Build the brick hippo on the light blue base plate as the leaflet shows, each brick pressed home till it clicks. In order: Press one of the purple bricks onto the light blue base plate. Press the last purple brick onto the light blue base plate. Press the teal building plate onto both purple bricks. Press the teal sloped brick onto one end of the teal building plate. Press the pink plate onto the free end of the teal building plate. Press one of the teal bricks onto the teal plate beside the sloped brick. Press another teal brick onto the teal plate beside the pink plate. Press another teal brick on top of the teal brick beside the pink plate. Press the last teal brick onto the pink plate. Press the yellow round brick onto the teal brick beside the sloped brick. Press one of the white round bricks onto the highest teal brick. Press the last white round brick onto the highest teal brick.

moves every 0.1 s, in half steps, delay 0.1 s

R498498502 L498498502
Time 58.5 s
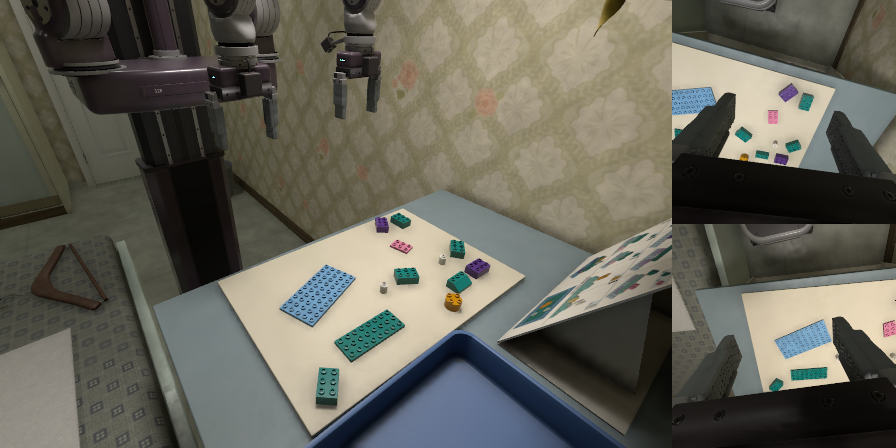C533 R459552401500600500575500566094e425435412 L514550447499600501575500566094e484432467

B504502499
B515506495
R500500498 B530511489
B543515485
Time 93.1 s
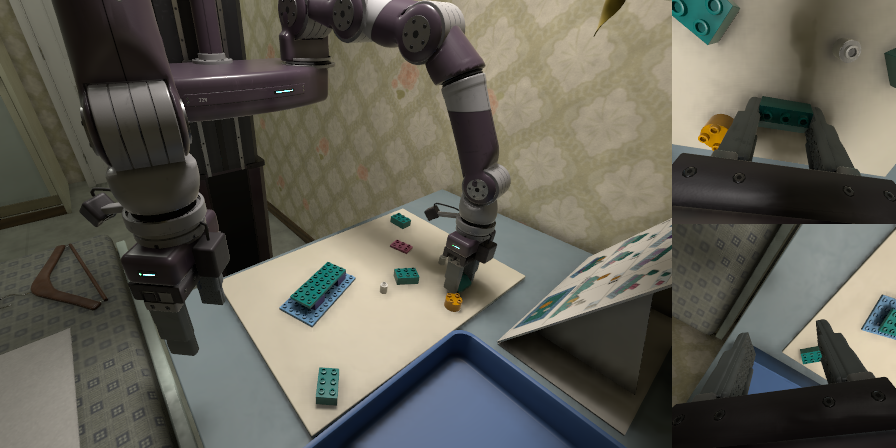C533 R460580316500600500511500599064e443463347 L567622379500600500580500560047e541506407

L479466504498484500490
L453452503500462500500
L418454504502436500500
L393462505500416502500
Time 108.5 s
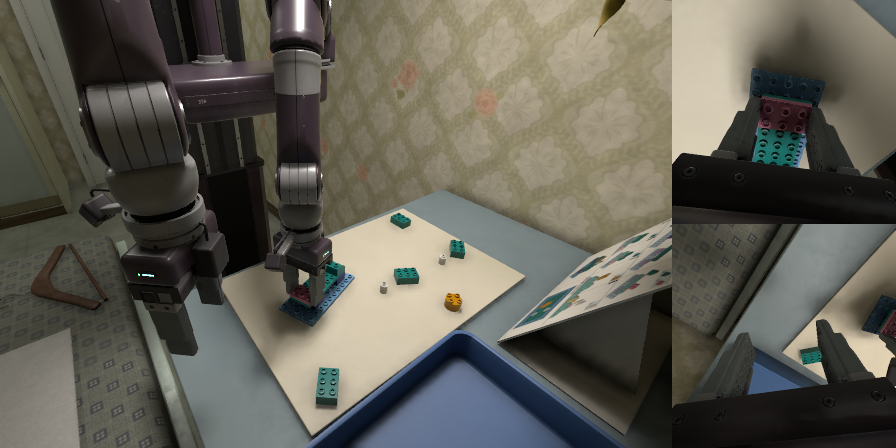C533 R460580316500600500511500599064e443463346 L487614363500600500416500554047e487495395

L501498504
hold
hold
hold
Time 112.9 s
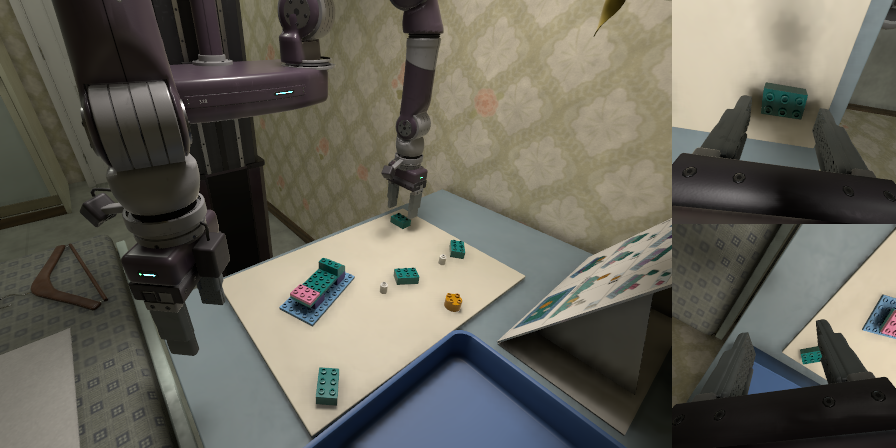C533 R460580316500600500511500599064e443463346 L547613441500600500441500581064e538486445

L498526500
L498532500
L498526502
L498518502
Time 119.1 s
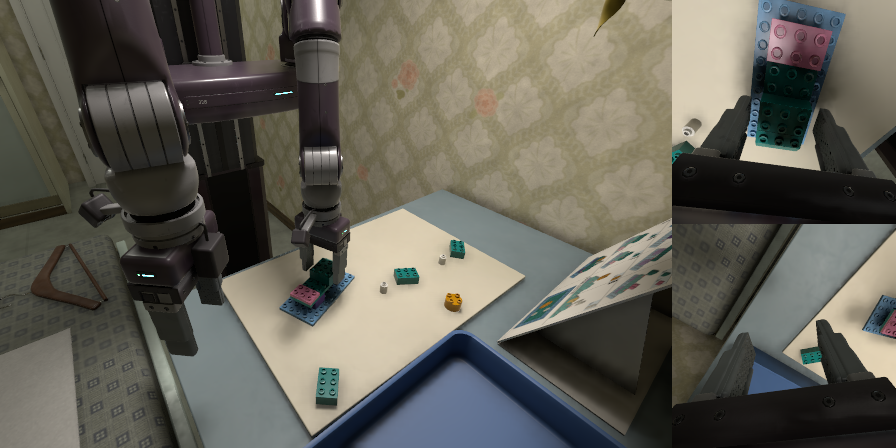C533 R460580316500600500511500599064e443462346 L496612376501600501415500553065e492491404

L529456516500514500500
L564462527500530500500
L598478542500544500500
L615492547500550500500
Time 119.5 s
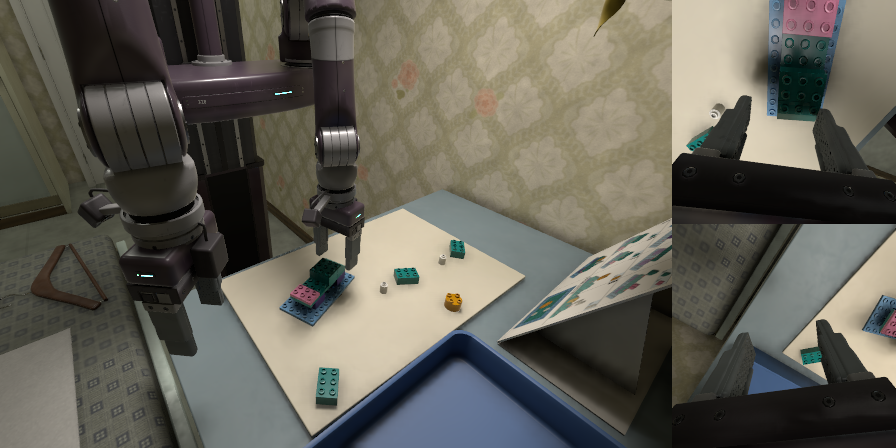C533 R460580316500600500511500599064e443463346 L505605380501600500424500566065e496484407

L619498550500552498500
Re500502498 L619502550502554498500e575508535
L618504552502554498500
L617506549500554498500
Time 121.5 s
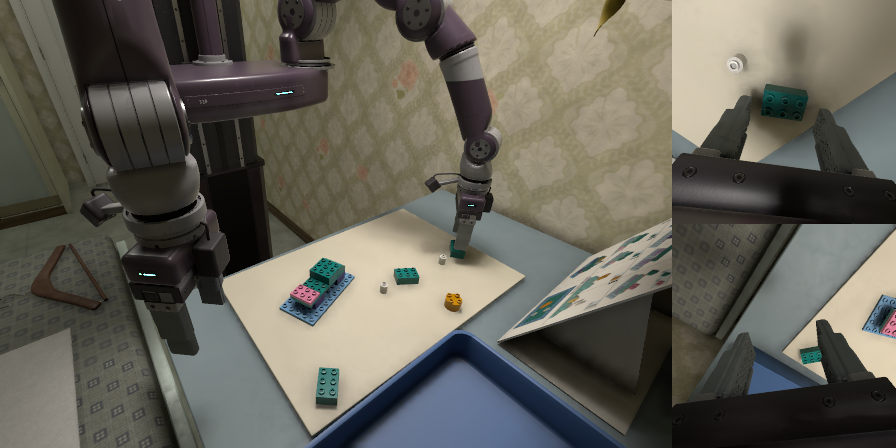C533 R460580316500600500511500599064e443462346 L576615409500600500527500596065e542498429

L500528502
L500518502
L498510502
hold
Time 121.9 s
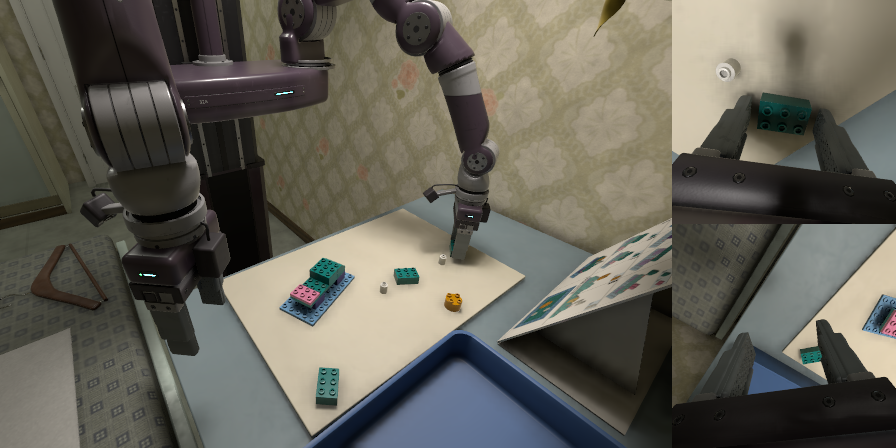C533 R460580316500600500511500599064e443462346 L576620409500600500527500596065e543504429

hold
hold
hold
L498498502500500500460
L498498502500500500460
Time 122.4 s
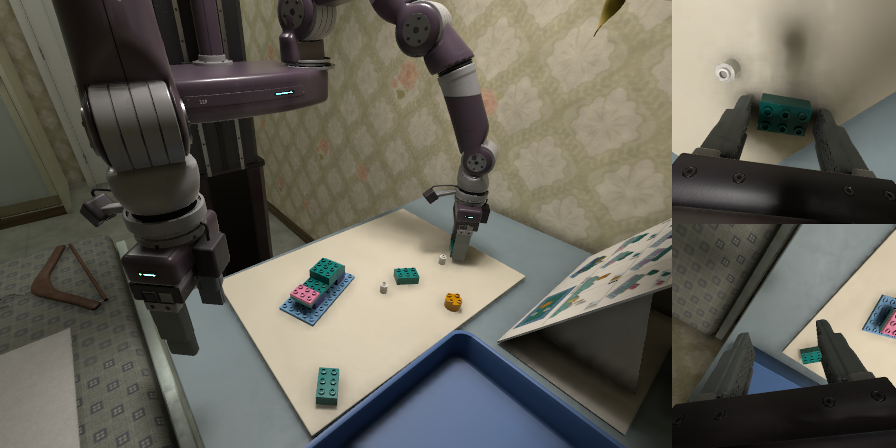C533 R460580316500600500511500599064e443462346 L576620409500600500527500596060e543505429

L498498502500500500460
L500498502500500500490
L498494500500500500490
L489472496500506500490
L475450491500514500500
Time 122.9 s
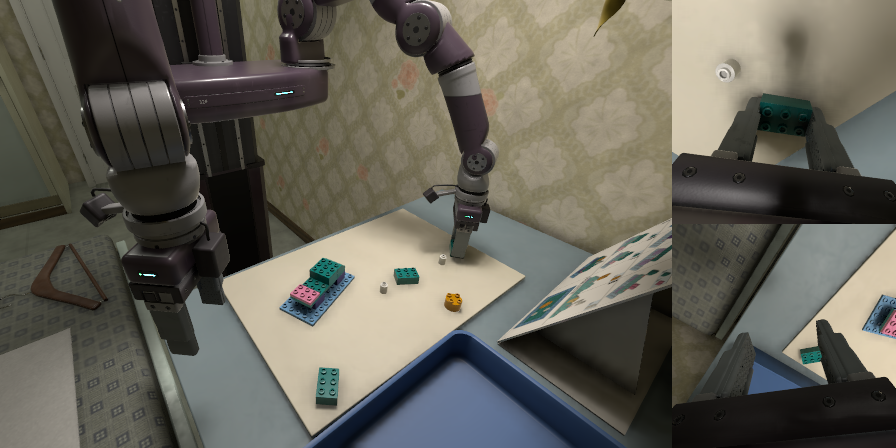C533 R460580316500600500511500599064e443462346 L576620408500600500527500596047e543504429

L443440477500534500500
L416444463500552500500
L397452455500562500500
L391462454500566502500e434458471
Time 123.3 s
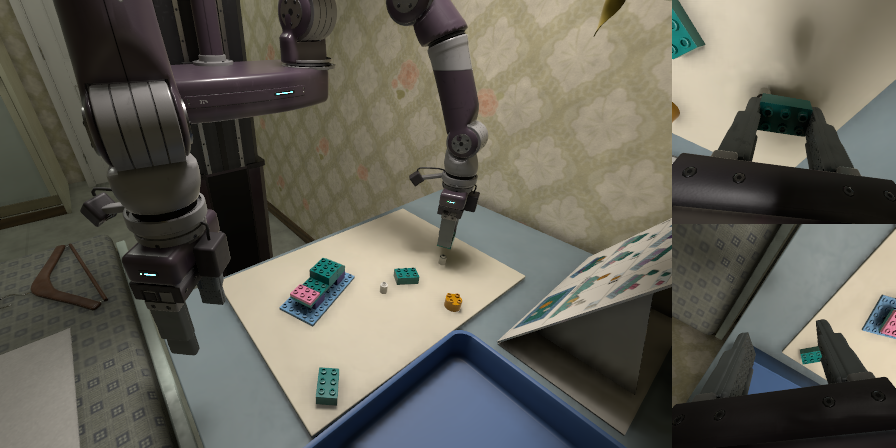C533 R460580316500600500511500599064e443462346 L564608403501600499553500585047e537492425

Re500502500 L389472452502568502500e433466468
L389476452500568502500
L389480452500570502500
L387482451500570502500
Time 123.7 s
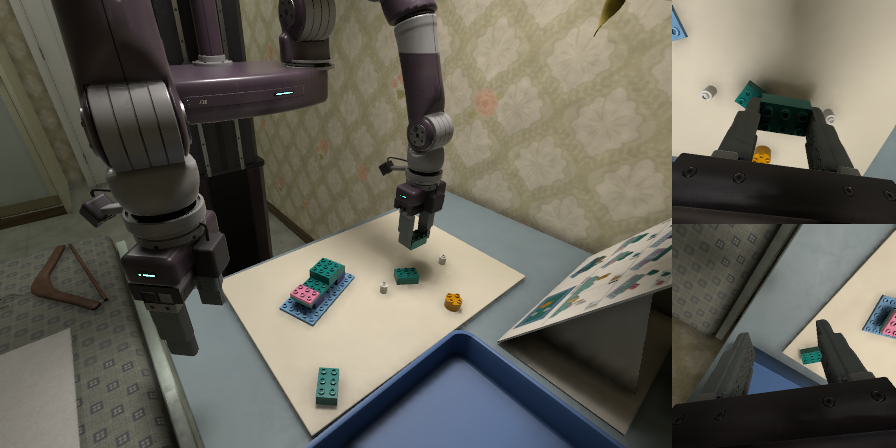C533 R460580316500600500511500599064e443463346 L541602392501600499586499551047e523483419

L387486451500570502500
L385490451500570502500
L385492451500572502500
L385496453500572502500
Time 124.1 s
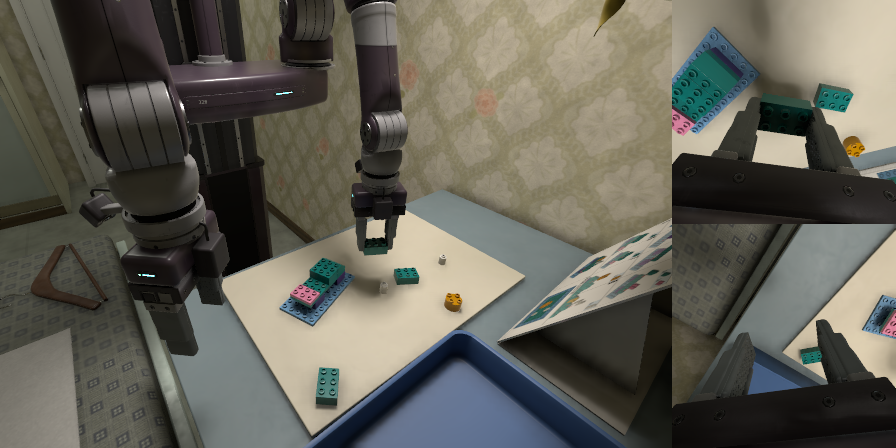C533 R460580316500600500511500599064e443463346 L519600382501600499600499503047e508480412

L387504453500570502500
L391512454498568502500
L413522465498554502500
L443526477498536502500
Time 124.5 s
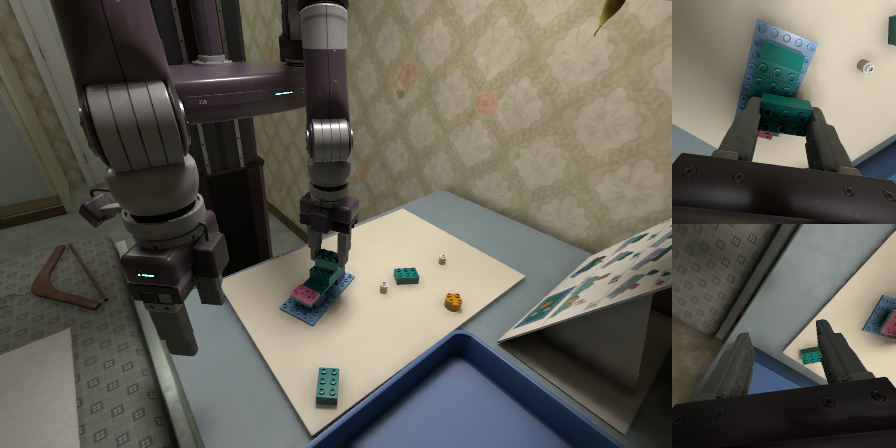C533 R460580316500600500511500599064e443463346 L497602372500600499590499456047e494481406

L471518490500518502500
hold
hold
hold
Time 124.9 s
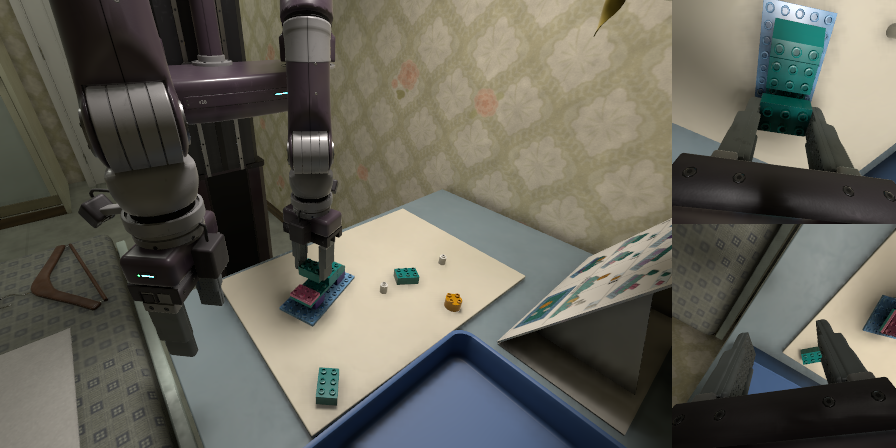C533 R460580315500600500511500599064e443463346 L491605370500600499584500446047e489485403

hold
hold
L502508500
L502518498502500500500
L502520500
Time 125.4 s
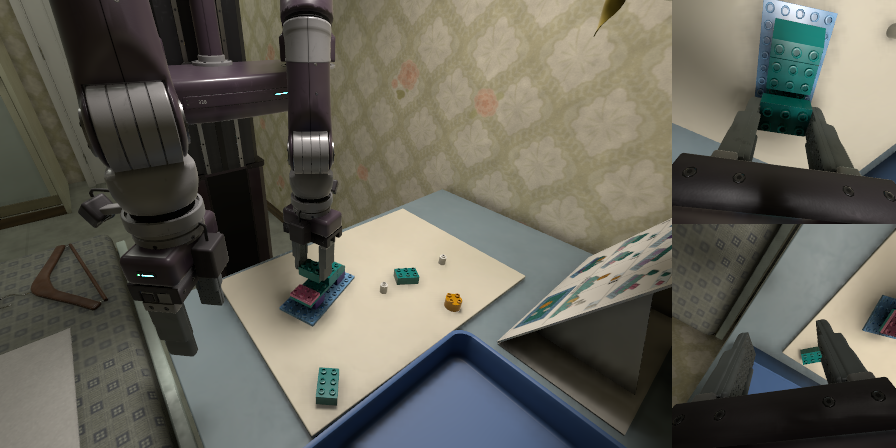C533 R460580316500600500511500599064e443463346 L491605370500600499584500446047e489486403

L502518502
L502514502
L501512504
L501512504
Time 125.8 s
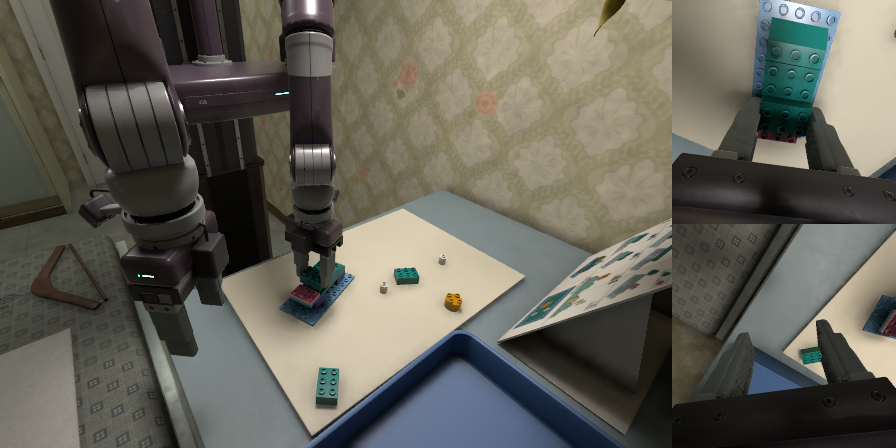C533 R460580315500600500511500599064e443463346 L492610370499600500584501446047e490490402

L500512502
L500512502
L500514502
L500518502
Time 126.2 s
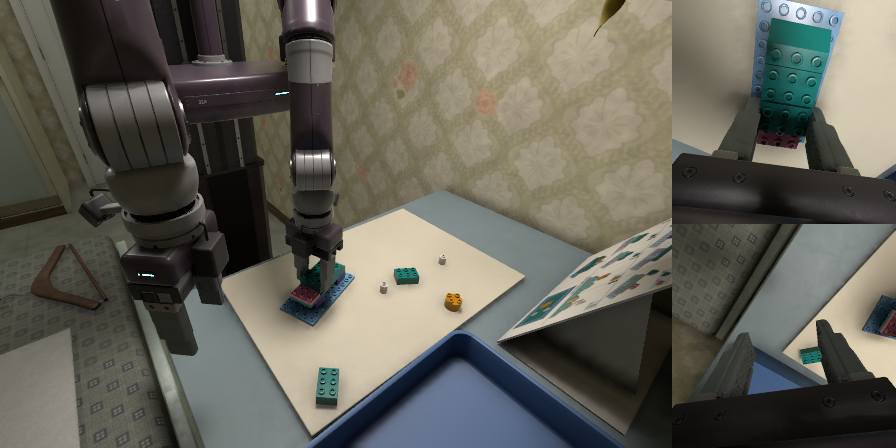C533 R460580316500600500511500599064e443463346 L492612370499600500584501446047e490492401

L500520502
L500518502
hold
L500510502
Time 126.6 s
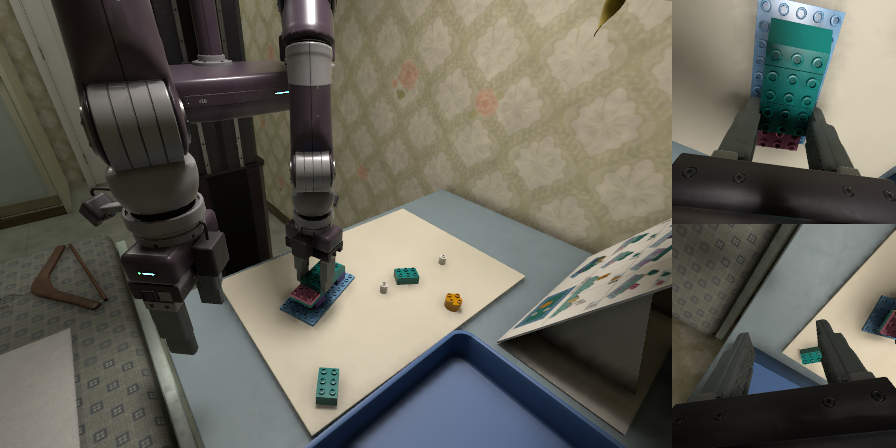C533 R460580316500600500511500599064e443463346 L492612370499600500584501446047e490493401

L500502502
L500500502
hold
hold
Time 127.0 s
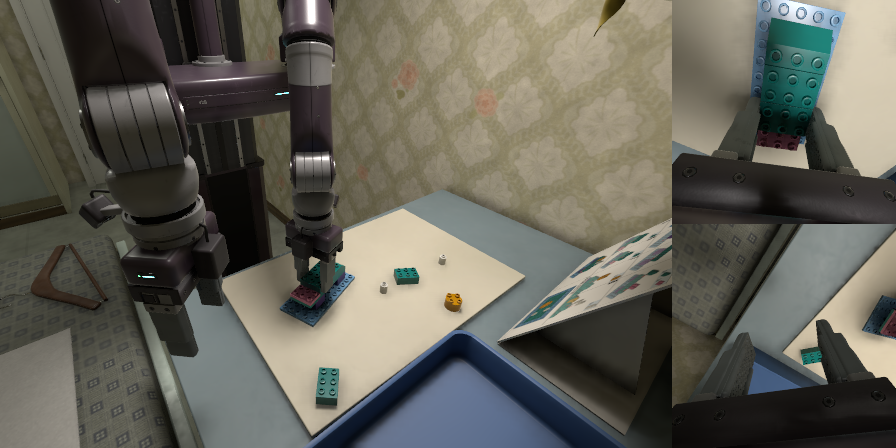C533 R460581315500600500511500599064e443463346 L492612369499600500584501446047e490493401

hold
L499500504500500500518
hold
hold
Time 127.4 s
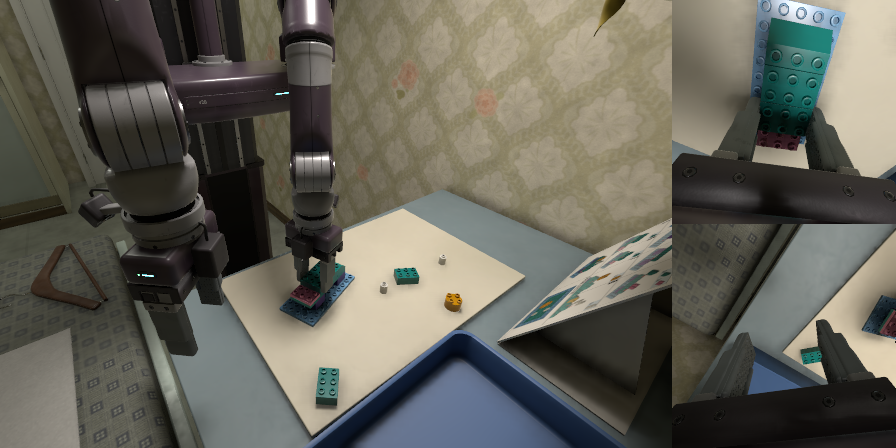C533 R460580316500600500511500599064e443462346 L492612369499600500584501446047e490492401

hold
hold
L500492502
L502484502
L507468505500496500500
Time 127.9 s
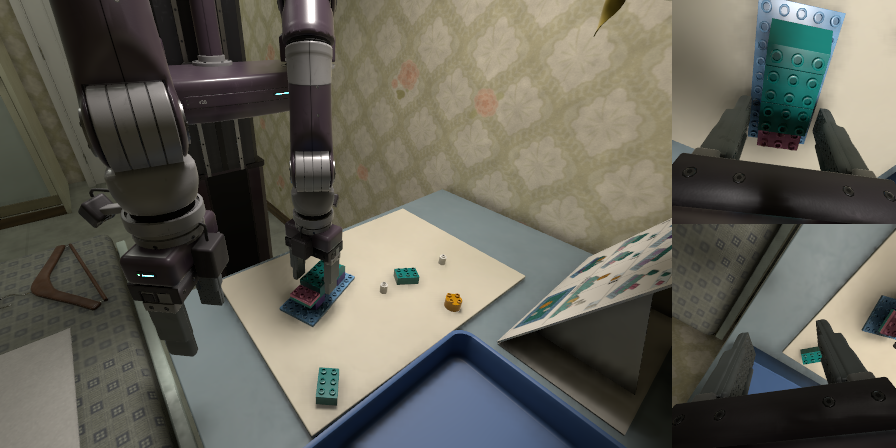C533 R460580316500600500511500599064e443462346 L492612370499600500584501446065e490492401

L521454508500492500500
L552460516500480500500e533468519
L584474527500468500500e552482525
L602490532500462500500
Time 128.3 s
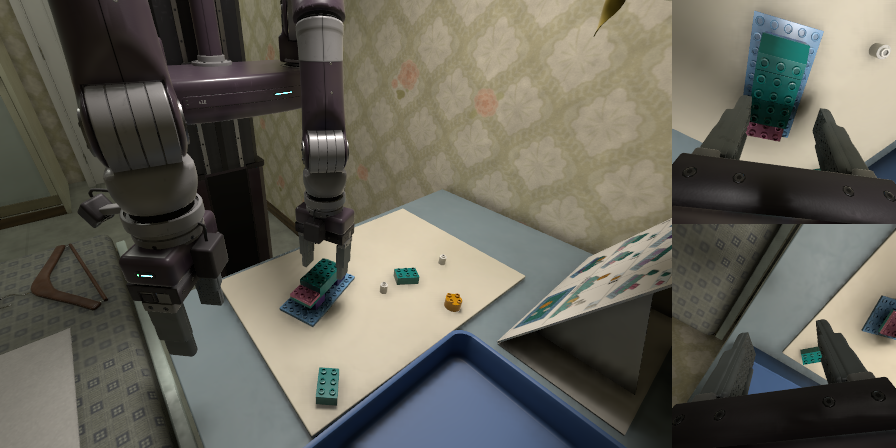C533 R460580316500600500511500599064e443463346 L499604372499600500589501455065e493485404

L608500533500460498500
L606508531500460498500
L604512531500460498500
L602518530500460498500
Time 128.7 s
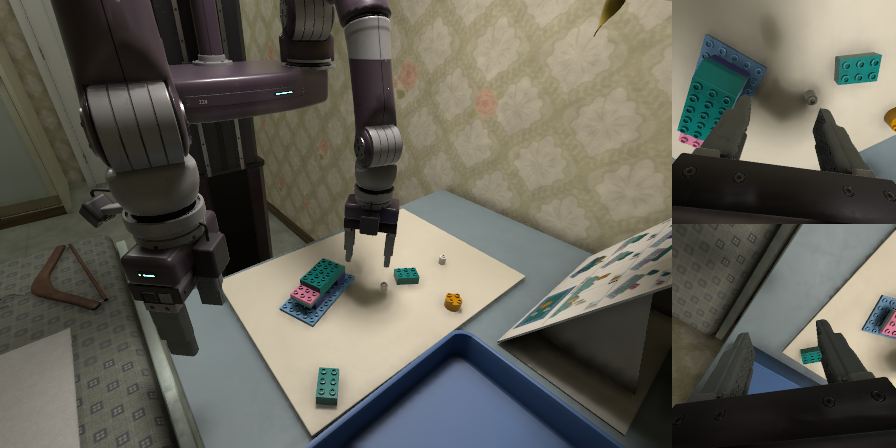C533 R460580316500600500511500599064e443463346 L521605378499600499598501482065e506485408

L598526531500462498500
L577534525500470498500
L550534516500480498500
L523522509
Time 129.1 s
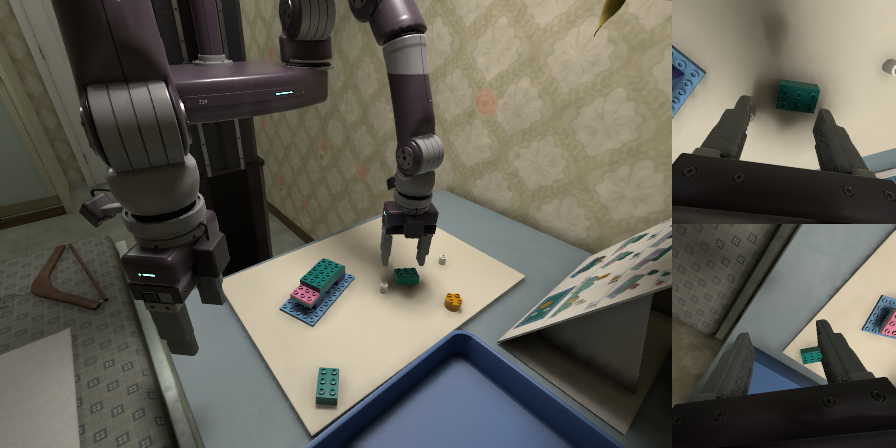C533 R460580316500600500511500599064e443462346 L538611383499600500600501505065e519491411

L507506505
hold
hold
L502514502
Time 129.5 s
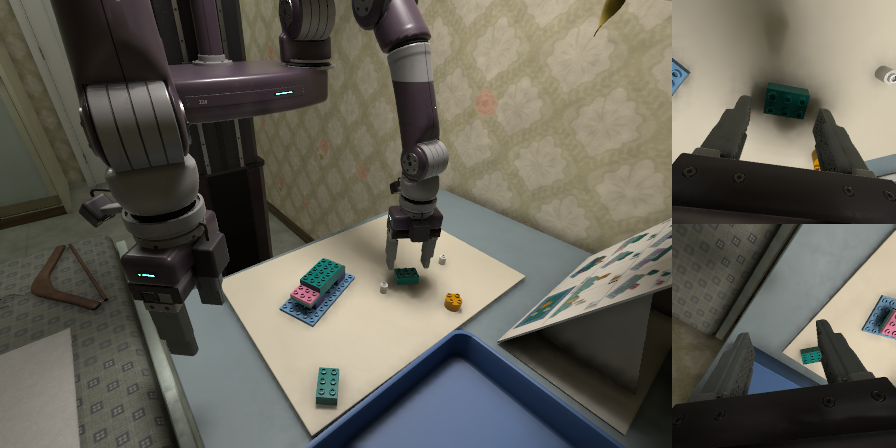C533 R460580316500600500511500599064e443462346 L540612384500600500600500508065e521494412

L504530501
L504534501
L502528502
L500518502
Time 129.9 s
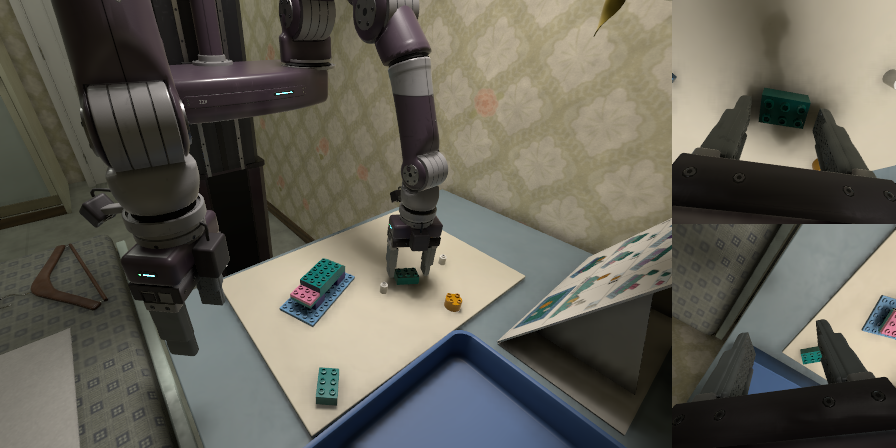C533 R460580316500600500511500599064e443462346 L541618384500600500600500507065e521498411

L498508502
L498502502
hold
hold
hold
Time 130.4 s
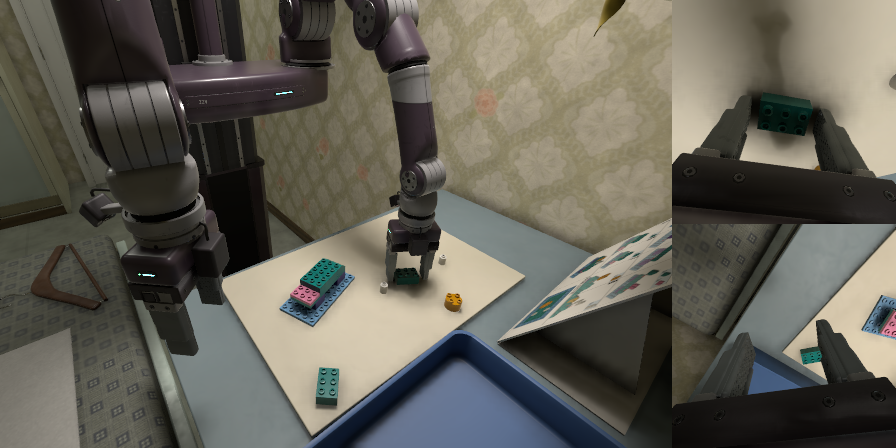C533 R460580316500600500511500599064e443462346 L540620384500600500600500508065e522501411

L500500502500502500460
L500498502500502500460
L500498502500500500460
L500498502500500500490
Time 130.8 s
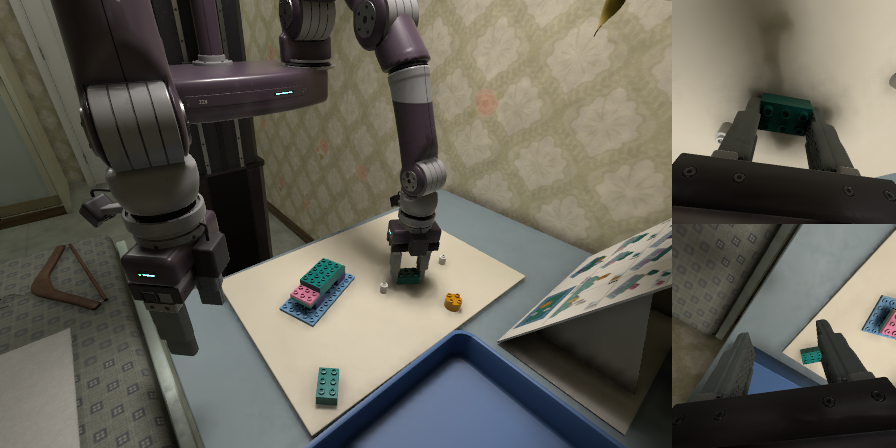C533 R460580316500600500511500599064e443462346 L540620384500600500600500507047e522501411

L494486501500502500490
L486460499500504500490
L465442493498512500500
L436436483500524500500
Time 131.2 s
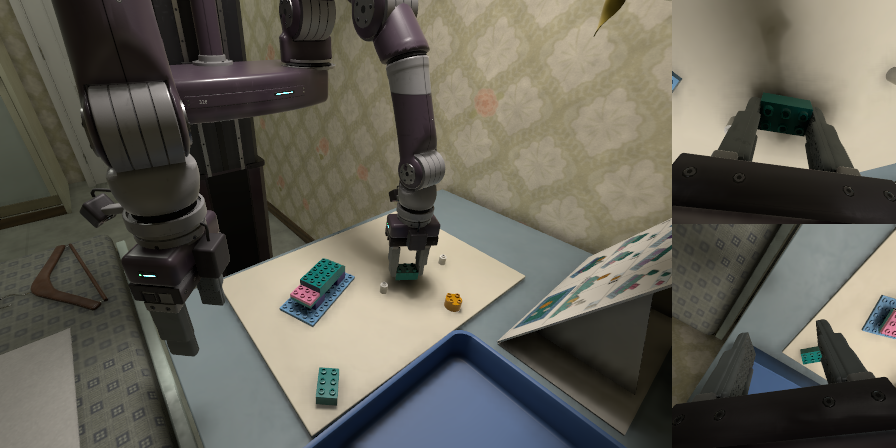C533 R460580316500600500511500599064e443462346 L539615383500600500600500504047e521498411

L411442476500532500500
L398450472502536502500
L393460473502540502500
L392468471500540502500
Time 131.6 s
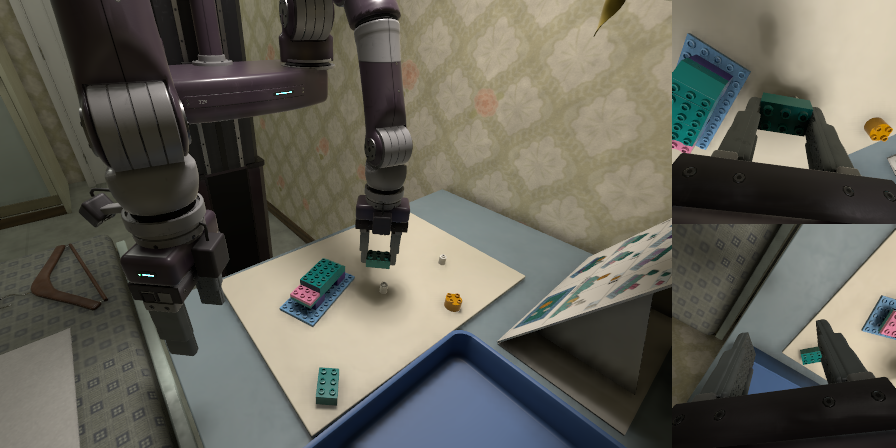C533 R460580316500600500511500599064e443462346 L521604378501600500598499482047e510486409

L391480473500540502500
Re500500500 L389492472500542502500e431500488
L403506475500536502500
L432520485500526502500
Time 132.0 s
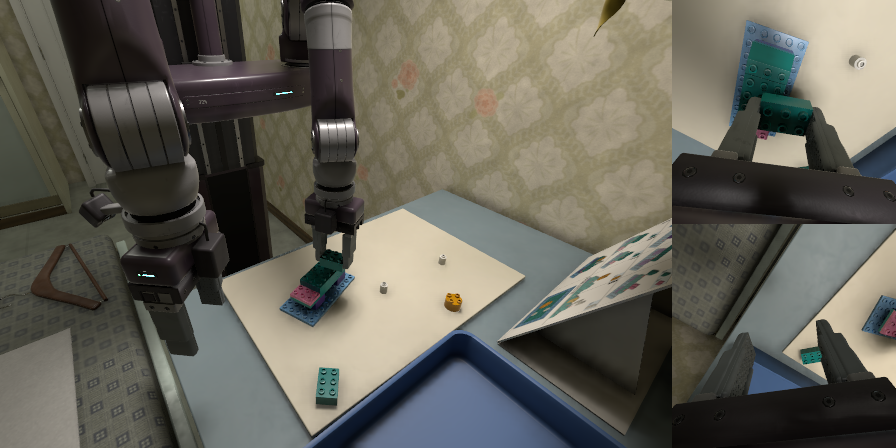C533 R460580316500600500511500599064e443462346 L499601372501600499589499454047e495482406

L461524490500514502500
hold
hold
L499498504
